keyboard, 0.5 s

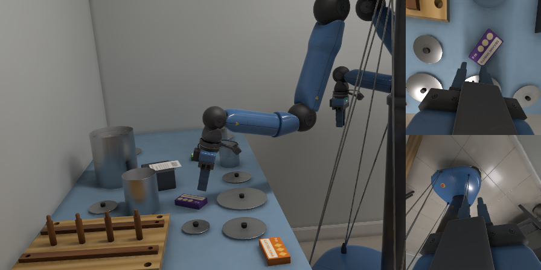R 592 477 1747, 0 100 0, 57 0 82, 21. L -39 491 1185, -24 97 2, 9 0 100, 32. Base. Camera 574, -2 27 96, 100 8 0

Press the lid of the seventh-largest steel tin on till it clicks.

L> a24 f24 s96 q1 l1
